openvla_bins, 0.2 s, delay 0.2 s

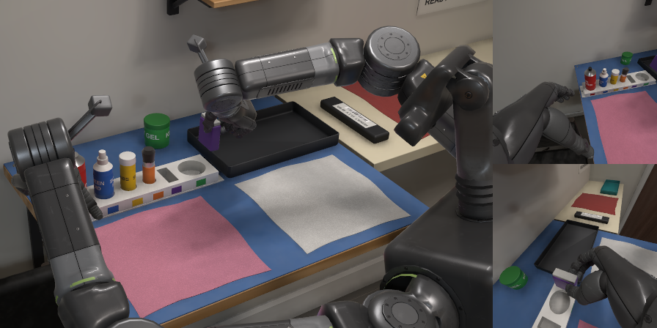R -60 -73 1523, -45 47 76, 79 -19 59, 15, tips 15 32 124, 24 63 125, 6 62 125, -10 42 56, -22 41 51. L -262 47 1194, 28 60 75, 69 41 -59, 96, tips 15 12 123, 21 -106 124, 4 -106 125, -13 -107 122, -28 -104 102. Base. Camera 880, 5 -85 -53

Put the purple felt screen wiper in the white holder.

108 140 124 128 128 128 0 128 128 128 128 128 128 128 128 128 128 128 128 128 128 128 128 128 128 128 128 128 255 128 128 128 128 128 128 128 128 128 128 128 128 128 128 128 128 128 128
